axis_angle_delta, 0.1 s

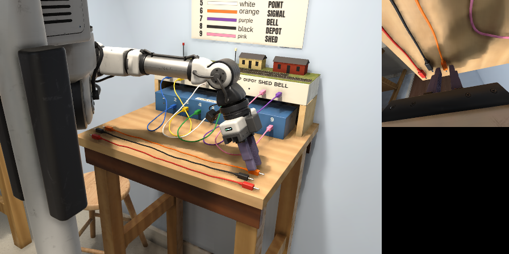R 602 -198 29, 1 -41 -91, 100 1 0, 20. Base. Camera -59 -447 407, 77 50 -38, 55 -84 1

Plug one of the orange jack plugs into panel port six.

position: 0.0 0.0 -1.1; rotation: 0.10 -0.66 0.74 0.2
